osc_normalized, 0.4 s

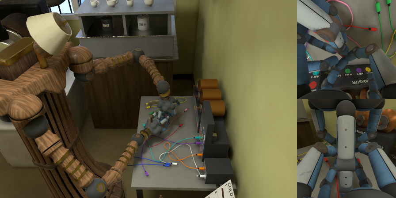R 594 347 129, 40 91 -4, 64 -31 -71, 27, tips 0 -23 179, 25 0 179, 0 24 179, -29 0 179. L 609 380 135, 9 19 -98, -91 41 -1, 0, tips 0 9 162, 115 0 177, 0 -7 161, -115 0 177. Base. Camera 921 -841 1328, -27 72 -64, 95 32 -5

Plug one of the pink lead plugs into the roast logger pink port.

[0.012, 0.020, 0.005, 0.000, 0.000, 0.000, 0.89, 0.000, 0.029, -0.002, -0.044, 0.000, -0.001, 0.000, -0.042, -0.001, 0.036, 0.000, 0.001, 0.000, 0.000, 0.000, 0.000, 0.000, 0.000, 1.00, 0.000, 0.000, 0.000, 0.000, 0.000, 0.000, 0.000, 0.000, 0.000, 0.000, 0.000, 0.000, 0.000, 0.000, 0.000]
